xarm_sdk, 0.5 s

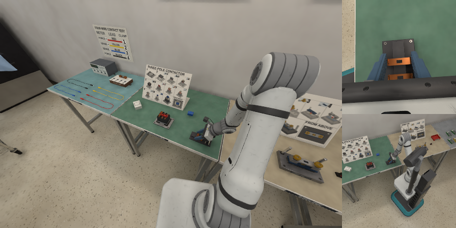R 457 47 28, 18 57 -80, 96 -29 0, 44. Base. Head 9 46. Camera 3 162 687, 69 10 -72, 15 -99 0
arm.set_servo_cartesian([457.2, 47.5, 28.3, 179.7, -36.8, 73.3])
arm.set_gripper_position(341)
base.move(0.0, 0.0, 0.0)
head.move(8.6, 46.1)

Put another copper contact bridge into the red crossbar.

arm.set_servo_cartesian([462.7, 59.4, 56.8, 177.0, -36.7, 75.4])
arm.set_gripper_position(262)
